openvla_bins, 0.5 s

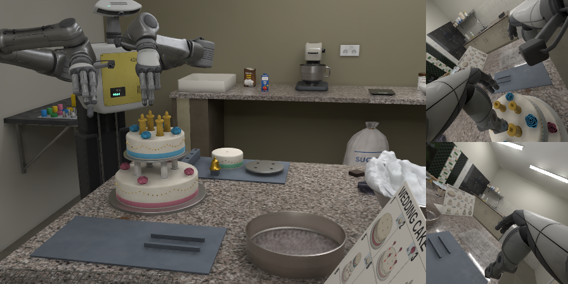R -323 -95 1207, 16 96 -22, 20 -25 -95, 89, tips 10 -2 134, 26 103 135, 7 104 135, -11 44 71. L -202 -132 1369, 1 97 26, -26 -25 93, 75, tips 11 -6 134, 25 -97 135, 7 -96 135, -11 -43 71. Base. Camera 547, -1 -96 -26

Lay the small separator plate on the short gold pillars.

218 105 197 158 117 122 218 128 128 128 128 128 128 128 128 128 128 128 128 214 136 183 124 105 135 219 128 130 128 128 126 128 128 126 128 128 128 128 128 128 128
